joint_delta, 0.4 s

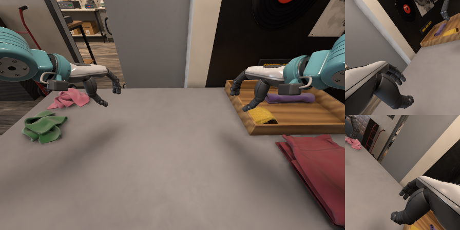R joints 93 63 -60 128 66 -74 52, 513 -203 1043, 18 14 -97, 95 25 21, 48, tips 15 15 124, 21 78 126, 4 78 125. L joints 106 63 -79 118 76 -58 36, 543 198 1033, 15 -16 -98, -89 42 -21, 42, tips 15 -18 124, 21 -76 125, 4 -75 125. Torso joints 224. Base. Head 0 43. Camera 186 0 1283, 73 0 -68, 0 -100 0

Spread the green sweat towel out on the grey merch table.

R499502500500501502499501t500500500i500500500m500499500 L501498500500499499502501t500500500 B498602501
